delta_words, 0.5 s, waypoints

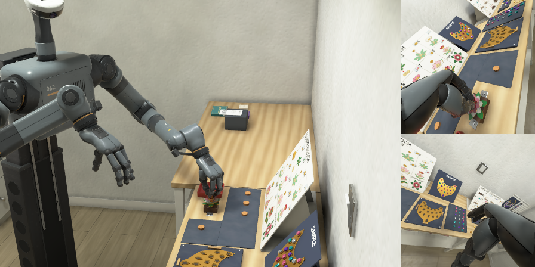R -251 610 1216, 0 100 0, 84 0 -55, 96, tips 17 -13 122, 29 106 123, 6 107 125, -18 107 121. L 17 901 1615, 0 100 2, -70 -1 72, 2, tips 17 -38 123, 24 -54 124, 6 -58 124, -13 -41 60. Base. Camera 967, -1 38 92, 100 2 0

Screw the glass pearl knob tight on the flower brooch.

R right 1 tipaway 0 L right 4 down 2 away 3 tipnear 1 cw 61 tipleft 1 close 1t500496499i500501500m500503499r500500500 B500500500
